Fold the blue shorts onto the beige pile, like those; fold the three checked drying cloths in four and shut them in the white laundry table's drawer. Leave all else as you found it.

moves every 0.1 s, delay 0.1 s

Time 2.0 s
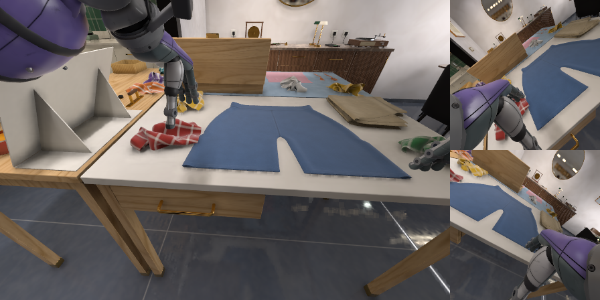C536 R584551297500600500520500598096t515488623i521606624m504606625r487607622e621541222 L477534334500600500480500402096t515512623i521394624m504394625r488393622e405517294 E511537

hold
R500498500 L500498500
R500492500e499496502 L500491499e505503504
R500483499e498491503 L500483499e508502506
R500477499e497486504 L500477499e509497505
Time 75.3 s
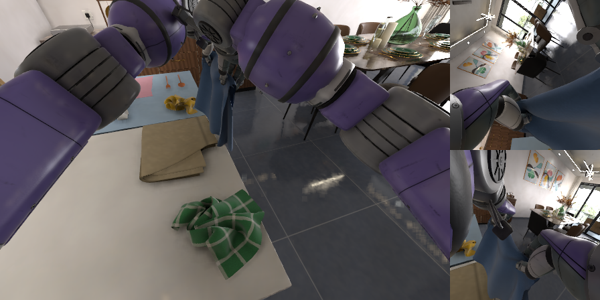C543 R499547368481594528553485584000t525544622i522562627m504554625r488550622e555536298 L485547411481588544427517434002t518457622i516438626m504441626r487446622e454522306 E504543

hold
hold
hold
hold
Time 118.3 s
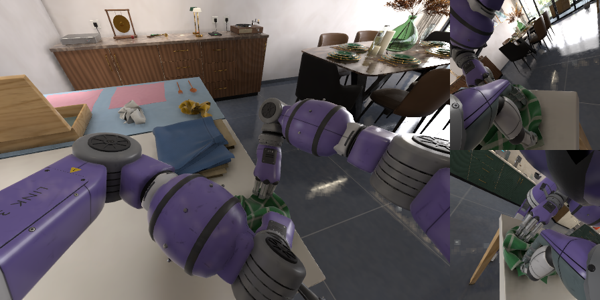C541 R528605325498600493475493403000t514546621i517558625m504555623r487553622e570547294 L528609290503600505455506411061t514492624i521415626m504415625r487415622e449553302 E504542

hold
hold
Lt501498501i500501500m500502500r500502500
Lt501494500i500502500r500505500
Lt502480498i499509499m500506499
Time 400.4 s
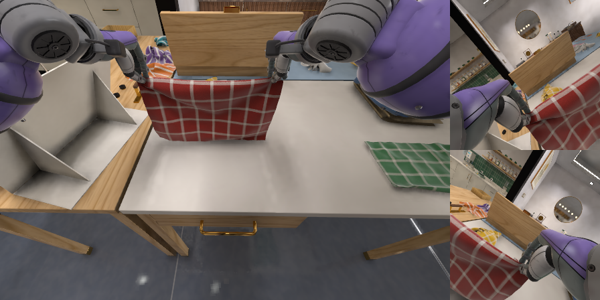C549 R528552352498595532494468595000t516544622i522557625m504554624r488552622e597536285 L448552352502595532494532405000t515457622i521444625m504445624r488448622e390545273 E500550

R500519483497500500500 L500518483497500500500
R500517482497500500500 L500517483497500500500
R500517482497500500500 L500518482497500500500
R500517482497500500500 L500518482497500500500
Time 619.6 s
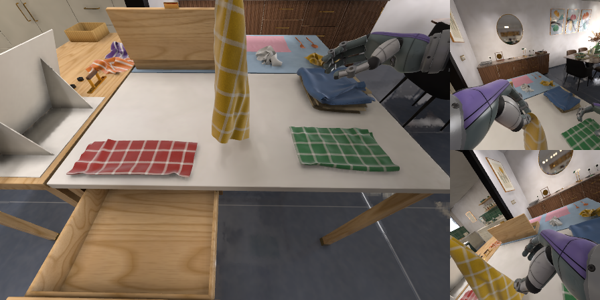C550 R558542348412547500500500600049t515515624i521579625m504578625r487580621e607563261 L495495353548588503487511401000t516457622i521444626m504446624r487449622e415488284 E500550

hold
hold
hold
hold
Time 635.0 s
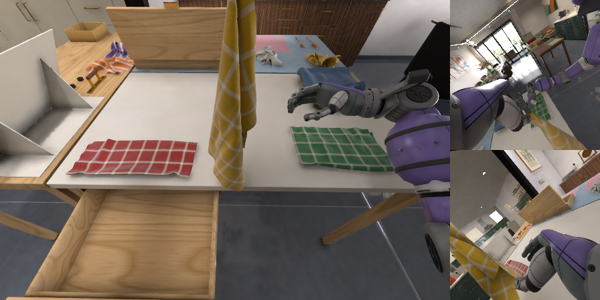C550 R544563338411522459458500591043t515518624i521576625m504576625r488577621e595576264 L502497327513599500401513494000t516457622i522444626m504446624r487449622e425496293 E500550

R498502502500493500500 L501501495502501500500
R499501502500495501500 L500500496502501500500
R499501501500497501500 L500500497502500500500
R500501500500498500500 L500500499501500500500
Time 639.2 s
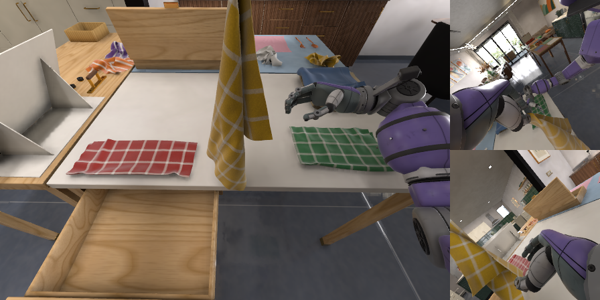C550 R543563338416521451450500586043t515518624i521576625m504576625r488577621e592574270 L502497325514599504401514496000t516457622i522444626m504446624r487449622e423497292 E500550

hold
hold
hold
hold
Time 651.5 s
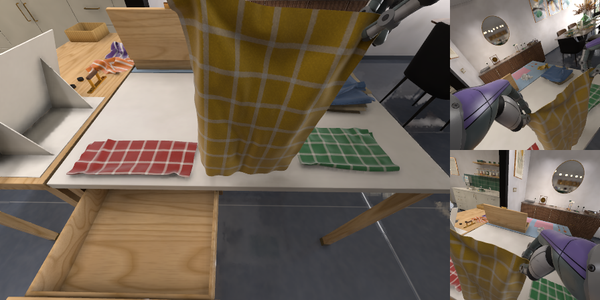C549 R546517319458591508500492600000t516544622i522556625m504555624r488551621e613531268 L486506321520598505475510404000t515456622i522444626m504446624r487449622e403493278 E500550

R500491500501501489500e495479507 L498505497500488499500t502487495
R500492499501501491500e496481504 L499504497500489499500
R500494499501501493500e498486502 L499504498500491499500
R500496500501500494500e500488500 L500503498500493500500
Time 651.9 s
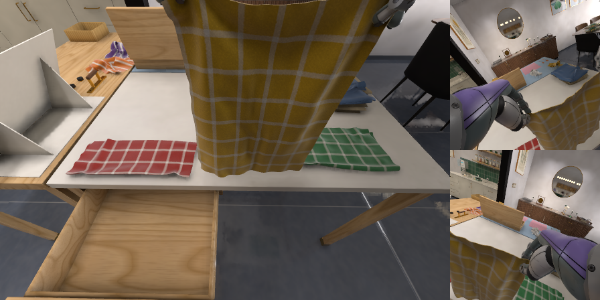C549 R547513319474596509500490600000t516544622i522556625m504555624r488551621e610522272 L485508320521597509494510401000t515456622i522444626m504446624r487449622e404492278 E500550

R501498501501500496500e499491499 L500503498500495500500
R500498500500500498500 L500500499500497500500m500504499
hold
R500500500500500500500 Lr500501500
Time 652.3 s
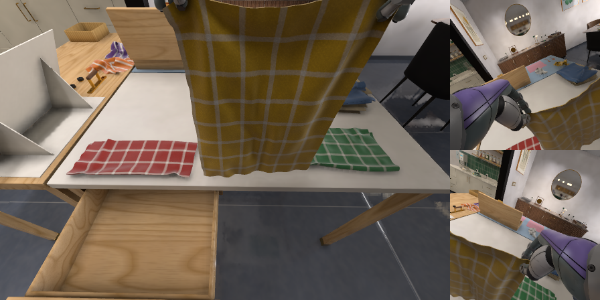C549 R547512319479597510500490599000t516544622i522556625m504555624r488551621e610519272 L485509319521597510500510401000t515456622i522444626m504446624r487449622e405491278 E500550

Lt502486494i499512495
hold
hold
hold
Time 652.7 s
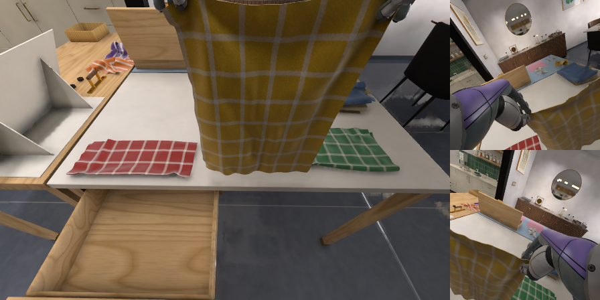C550 R547512319479597510500490599000t516544622i522556625m504555624r488551621e610519272 L485509319521597510500510401000t515456622i522444626m504447624r487450622e405491278 E500550

hold
hold
hold
hold
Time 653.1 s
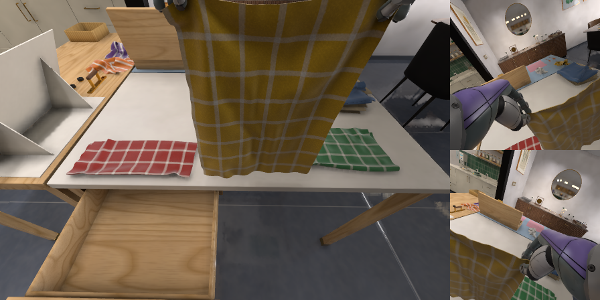C550 R547512319479597510500489599000t516544622i522556625m504555624r488551621e610519272 L485509319521597510500510401000t515456622i522444625m504447624r487450622e405491278 E500550

hold
hold
hold
hold
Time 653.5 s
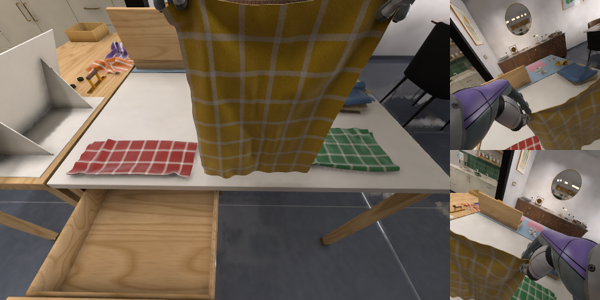C550 R547512319479597510500490599000t516544622i522556625m504555624r488551621e610519272 L485509319521597510500510401000t515456622i522444625m504447624r487450622e405491278 E500550

hold
hold
hold
hold
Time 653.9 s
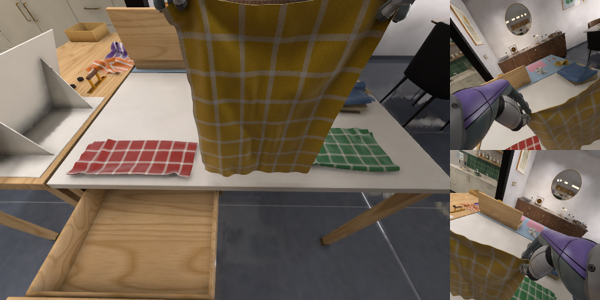C550 R547512319479597510500490599000t516544622i522556625m504555624r488551621e610519272 L485509319521597510500510401000t515456622i522444625m504447624r487450622e405491278 E500550

hold
hold
hold
hold
hold
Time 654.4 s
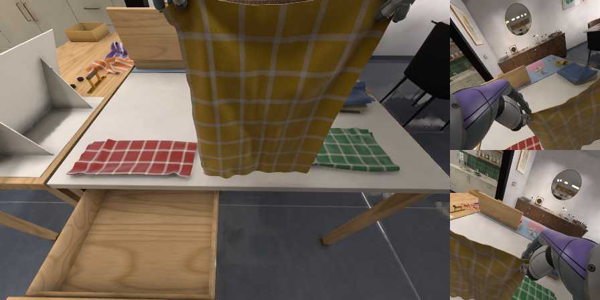C550 R547512319479597510500490599000t516544622i522556625m504555624r488551621e610519272 L485509319521597510500510401000t515456622i522444625m504447624r487450622e405491278 E500550

hold
hold
hold
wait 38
R498503502 L499503502
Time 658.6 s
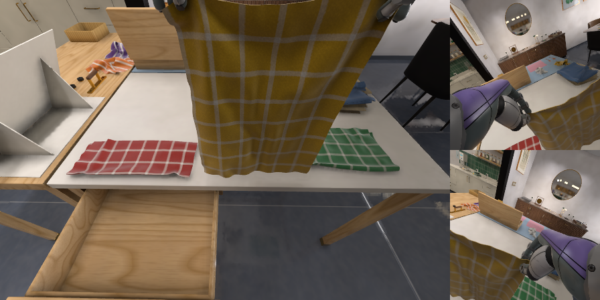C550 R547512319479597510500490599000t516544622i522556625m504555624r488551621e610519272 L485509319521597510500510401000t515456622i522444625m504447624r487450622e405491278 E500550

R497506504e502499498 L498506505
R495510508e503498495 L496510508e498502500
R495512511e502500497 L496512511e496510502
R497515514 L497515515
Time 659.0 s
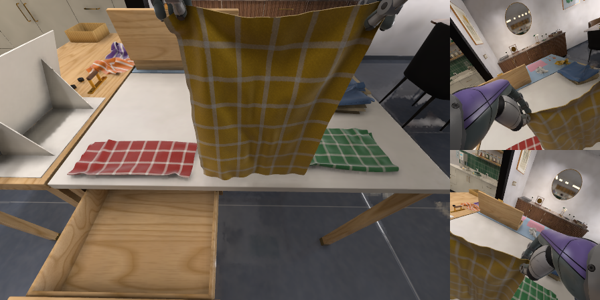C549 R546515321479597510500490599000t516544622i522556625m504555624r488551621e610520271 L484512322521597510500510401000t515456622i522444625m504447624r487450622e404493279 E500550

R499515517 L498516518
R500514520501500500500 L499514520501500500500
R500515521 L500515521502500500500
R500515521502500500500 L500515521
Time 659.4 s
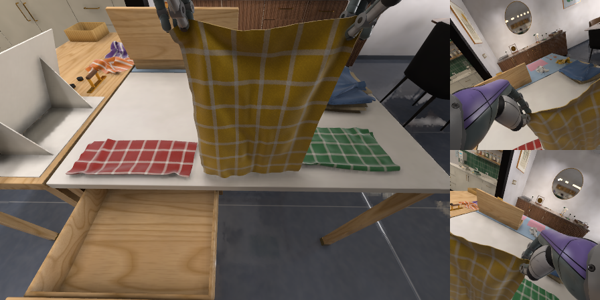C550 R545520328479597511500489599000t516544622i522556625m504555624r488551621e610521272 L483517329521597510500511401000t515456622i522444625m504447624r487450622e403497281 E500550

R500516521 L500515520
R500516520 L500517520501500500500
R500517519501500500500 L500517519
R500518518 L500518518501500500500e501507504
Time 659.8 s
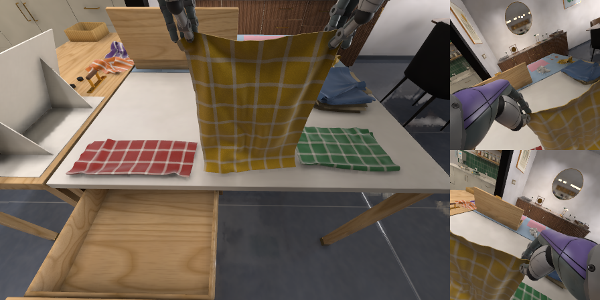C550 R545527337479597512500488599000t516544622i522556625m504555624r488551621e609525274 L483524337520597512500512401000t515456622i522444625m504447624r487450622e404501283 E500550

R500518517502500500500 L500518517
R500518517 L500517517502500499500
R500518518 L500518517
R500518518501500500500 L500519518
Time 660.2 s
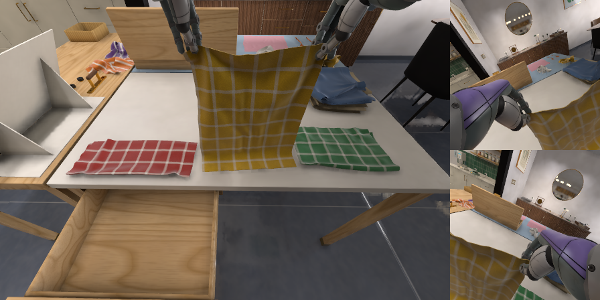C549 R545535344479597513499486599000t516544622i522556625m504555624r488551621e608529275 L483532345521597513500513401000t515456622i522444625m504447624r487450622e404505285 E500550

R500519517 L500519518501500500500
R500519517502501500500 L500518518
R500518518 L500518518502499500500
R500517518 L500518518
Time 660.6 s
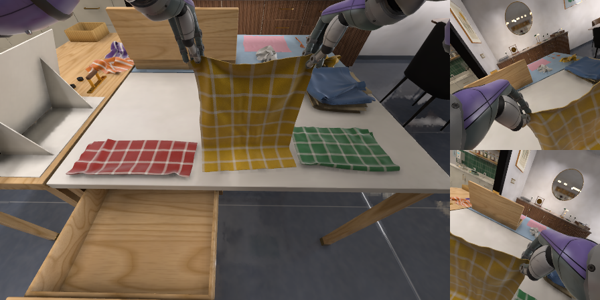C550 R545542352480597515500485599000t516544622i522556625m504555624r488551621e607533276 L483539352521597514500515401000t515456622i522444625m504447624r487450622e406510288 E500550

R500517518501500500500 L500518518501500500500
R500518519 L500518518501500500500
R500518518502500500500 L500517518502500500500e504506504
R500517518 L500517518
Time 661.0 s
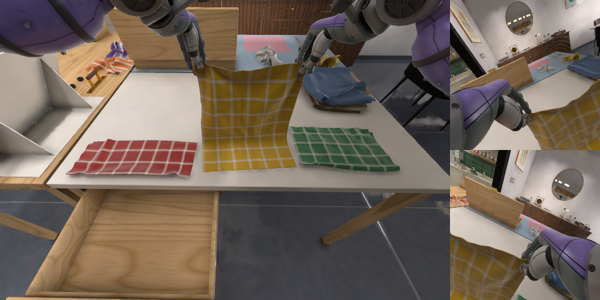C550 R545550360480597516500484599000t516544622i522556625m504555624r488551621e605537278 L483547360521597516500516401000t515456622i522444625m504447624r487450622e408514290 E500550

R500517518502500500500 L500516518502500500500
R500517519 L500517518
R500518519 L500518519
R500518519502500500500 L500518519502500500500
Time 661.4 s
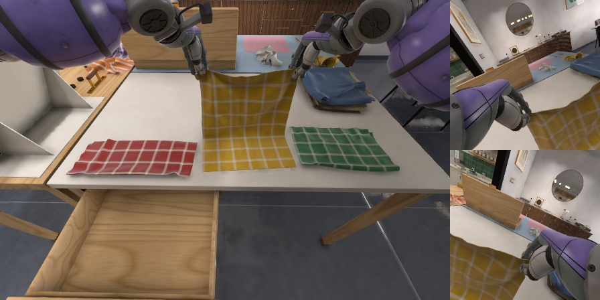C549 R545557368480596518500482598000t516544622i522556625m504555624r488551621e602540280 L483554368521596518500518402000t515456622i522444625m504447624r487450622e410518292 E500550

R500516518 L500517518
R500515516 L500515516
R500513514501500500500 L500513514501500500500
R500510511 L500510511
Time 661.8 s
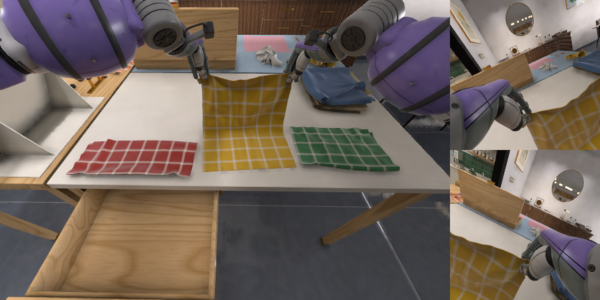C550 R545564375480596519499481598000t516544622i522556625m504555624r488551621e599543283 L484561375521596519500519402000t515456622i522444625m504447624r487450622e413522295 E500550

R500506508 L500507508
R500503504501500500500
L500501502501500500500
hold
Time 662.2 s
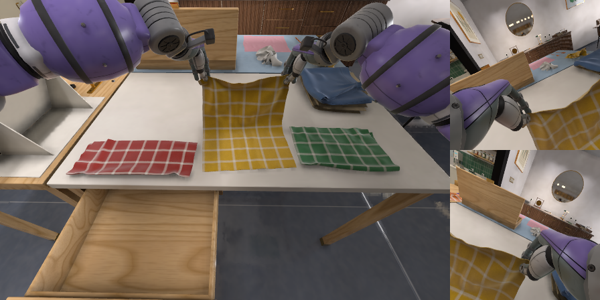C550 R545566377480596520499479598000t516544622i522556625m504555624r488551621e597545284 L483563378521596519500520402000t515456622i522444625m504447624r487450622e415524296 E500550

L500500500
hold
hold
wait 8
R500502499 L500502497
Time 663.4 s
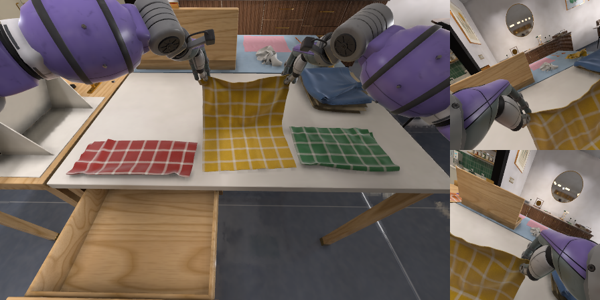C550 R545566377480596520499479598000t516544622i522556625m504555624r488551621e597545284 L483563378521596520500521402000t515456622i522444625m504447624r487450622e415524296 E500550

R501504498501500500500 L501504494501499500500
R502507497502500500500 L501507491502499500500e493501496
R502509495503500500500 L502509488503500500500
R502511493504499501500 L502512485503500500500
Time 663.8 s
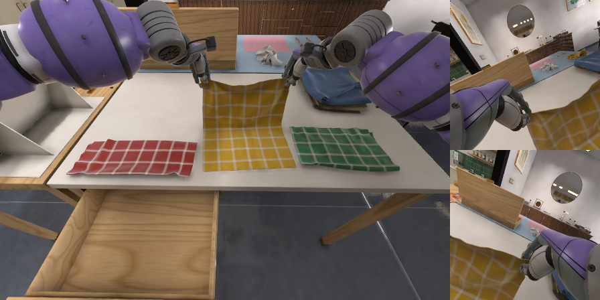C550 R546568377480595522499477597000t516544622i522556625m504555624r488551621e598546283 L484565375520595522500523403000t515456622i522444625m504447624r487450622e414524295 E500550

R502513491504499501500 L502515483503499500500
R502514489504500500500 L503515482504499500500
R503515486503500500500 L502515482504500500500
R502514484503499500500 L501515483503500500500
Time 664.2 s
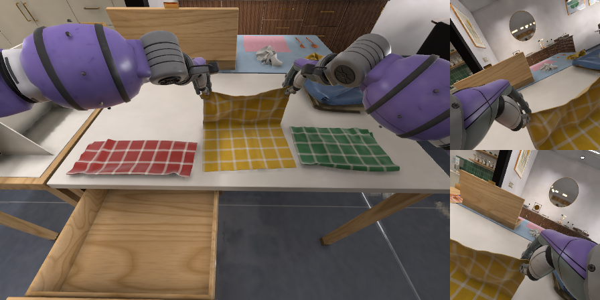C550 R547573373479594527499472596000t516544622i522556625m504555624r488551621e601549278 L485571368520594528501528404000t515456622i522444625m504447624r487450622e410528293 E500550

R502515483503499500500 L501516483503500500500
R501515483503500500500 L502515484503500500500e495510496
R501515483503500500500 L502516484503500500500e495510496
R501515483503499500500 L501516484503499500500e495510496
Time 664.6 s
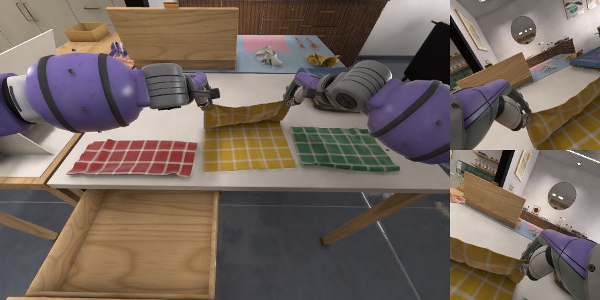C550 R547579366479593532499467595000t516544622i522556625m504555624r488551621e606553271 L485577362520593532501532405000t515456622i522444625m504447624r487450622e407533291 E500550

R502516482503499500500 L501516483504499500500e496512496
R502515483504500501500 L501515482504500500500e495512495
R502514484504500500500 L501516482504500500500e498513496
R501514484504500500500 L501516483504500500500
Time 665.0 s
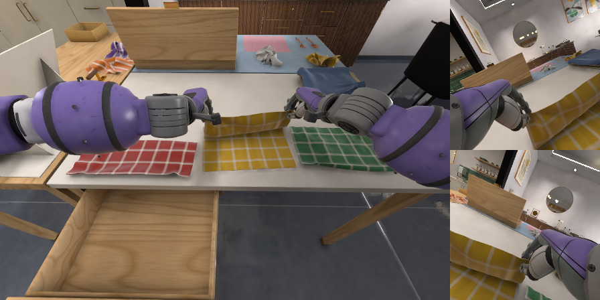C549 R548585359478591536498462593000t516544622i522556625m504555624r488551621e610555264 L486583355520591537502538407000t515456622i522444625m504447624r487450622e406537289 E500550

R501514484504500500500 L501515483504499500500
R501516483504499500500 L501516482504499500500
R501515483504499500500 L502516482504500500500
R502514484504500501500e506503484 L502515482504500500500
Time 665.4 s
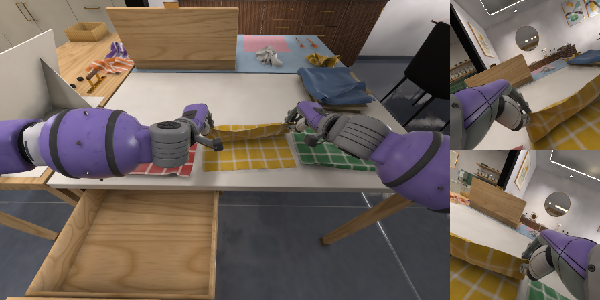C550 R549591352478588541497457590000t516544622i522556625m504555624r488551621e612558257 L486590348520588543503543410000t515456622i522444625m504447624r487450622e405543287 E500550

R501514484504500501500e505503484 L501515483504500500500
R502515483505500500500e504505483 L501515482505500500500
R501514483506499500500 L502515482506500500500
R502514483505499500500 L502515481505499501500e503516496
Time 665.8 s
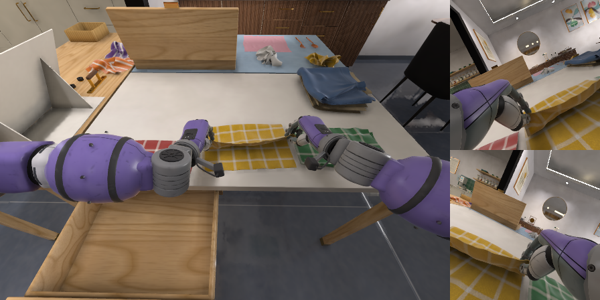C550 R549597345478585547497451587000t516544622i522556625m504555624r488551621e614559250 L487596340520585548502549413000t515456622i522444625m504447624r487450622e404550285 E500550

R501513483505500500500 L502514482505499500500e504514496
R501513483505500500500 L501514482505500500500e503514495
R500513483504500500500 L501514482505500500500e502514495
R501511484504500500500 L500512483
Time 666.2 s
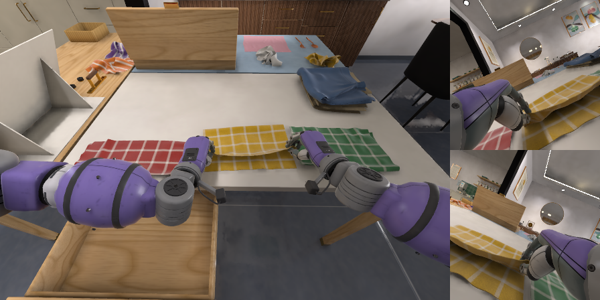C550 R550602339477582553497445583000t516544622i522556625m504555624r488551621e615562242 L487601333519581555503555417000t515456622i522444625m504447624r487450622e405556283 E500550

R501509486 L501510484502500500500
R500507490502500500500 L500507489502500500500
R500505493 L500506492
L500503496501500501500
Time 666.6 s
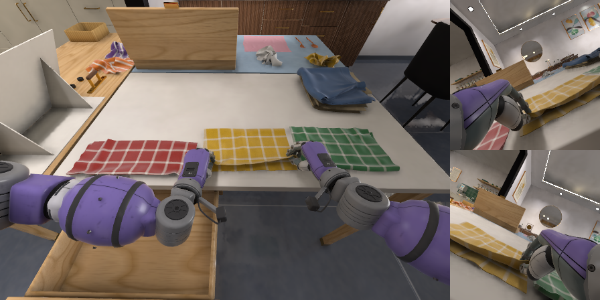C549 R550605334477579556497442581000t516544622i522556625m504555624r488551621e615564237 L487605327519580558503558419000t515456622i522444625m504447624r487450622e406561281 E500550

hold
L500500500500500500500
hold
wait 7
R500500498 L499500500
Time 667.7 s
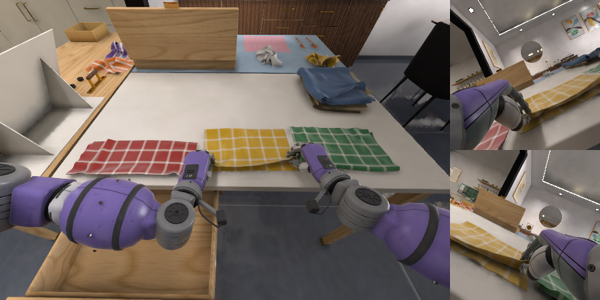C550 R550606333477579556497442581000t516544622i522556625m504555624r488551621e615564236 L488605327519579558503559419000t515456622i522444625m504447624r487450622e406562281 E500550

R500500495 L498501500
R500500494 L497501500
R499501495
R500500498t501508497i499491497m500498499r500502500 L499500501t501491497i498509497m500502499r500498500
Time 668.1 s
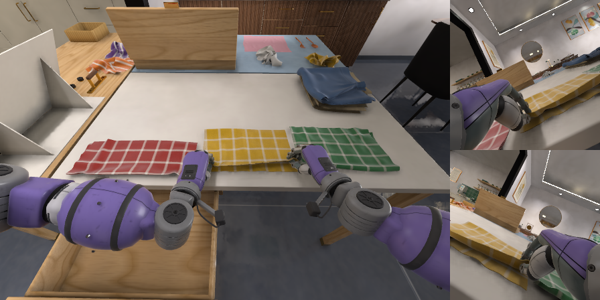C549 R550606331477579556497441581000t516544622i522556625m504555624r488551621e616564235 L487606327519579558503559419000t515456622i522444625m504447624r487450622e406562280 E500550

Rt500498500i499498499m500501500r499506500 L500499501t501501500i499502499m500498500r500494500
R500498502t499492502i499502500m500504501r500508500 L500499502t500508502i499498500m500495501r500492500
Rt499490502i499503500m500505501r500507500 L500499502t500509502r500493500
R500499502t500489502i500505500m500505501r500506500 L500499502t500511502i500495500m500494501r500494500
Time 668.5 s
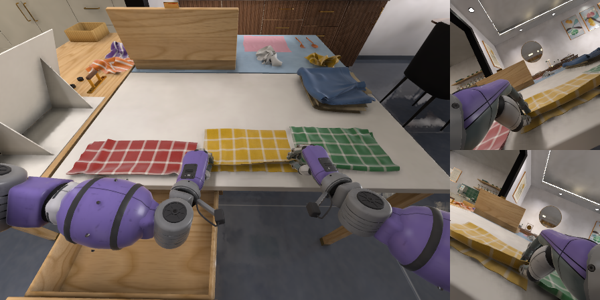C550 R550605331477579556497442581004t515538624i521557625m504558625r488558621e616564235 L487605327519579558503559419004t515462624i521443625m504443625r487443622e405561280 E500550

R500499502t500494501 L500498502t500505501i500497500m500497500
Rt500496500i500504500m500503500r500504500 Lt500504500i500496500m500496500r500495500
R500499501 L500499501t500501500i500498500m500498500r500498500
R500499502t500497500i500503501m500504500r500504500 L500499502t500503500i500496500m500496500r500496500
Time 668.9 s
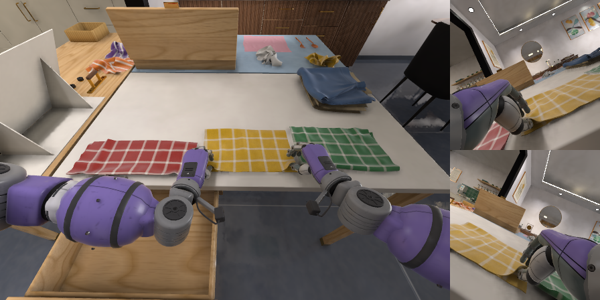C550 R550605332477579556497442581015t515532624i521562625m504561625r488562621e615564236 L487605328519579558503558419014t515468625i521439625m504439625r487438622e405561280 E500550

Ri500502500 L499498502t500503500
R503499499 L496499500
R506499496 L493499498
R511498494 L489499496e491494496
